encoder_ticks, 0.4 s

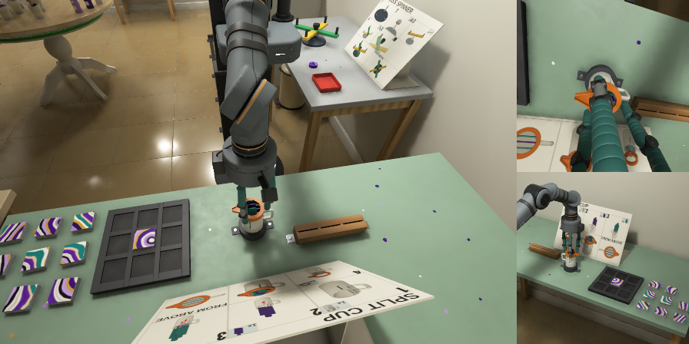R joints 5 4 58 61 -20 71 96, 693 -90 911, 1 0 -100, -82 57 -1, 59. Torso joints 786. Camera 1018 -137 1427, -63 12 -76, 19 98 0
2107,2093,2709,2741,1825,2860,3135,59,786

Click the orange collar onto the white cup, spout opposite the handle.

2106,2094,2694,2749,1822,2870,3135,48,786
